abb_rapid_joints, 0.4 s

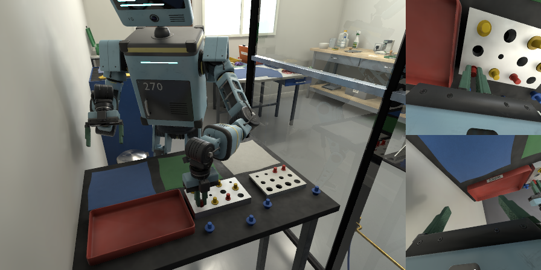R joints 30 13 -22 137 14 -104 14, 431 -141 198, 63 22 -75, -34 94 -1, 110. L joints 62 28 -47 75 50 -97 60, 544 255 50, -1 0 -100, -51 86 0, 12. Torso joints 488. Base. Camera 1165 374 629, -88 -15 -45, -17 99 -2
T_ROB_R: MoveAbsJ [29.9,12.8,-21.7,137.0,13.6,-103.6,13.8], vmax, fine, tool0;
T_ROB_R: g_MoveTo 110.0;
T_ROB_L: MoveAbsJ [62.5,27.9,-46.7,74.7,49.7,-96.9,60.4], vmax, fine, tool0;
T_ROB_L: g_MoveTo 12.4;
Set_torso [488.4];
Set_base [0.0,0.0,0.0];

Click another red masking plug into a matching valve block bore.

T_ROB_R: MoveAbsJ [30.3,12.6,-21.7,136.7,13.6,-103.7,13.8], vmax, fine, tool0;
T_ROB_L: MoveAbsJ [62.0,27.4,-47.1,72.9,49.1,-95.2,59.5], vmax, fine, tool0;
T_ROB_L: g_MoveTo 8.2;
Set_torso [487.6];
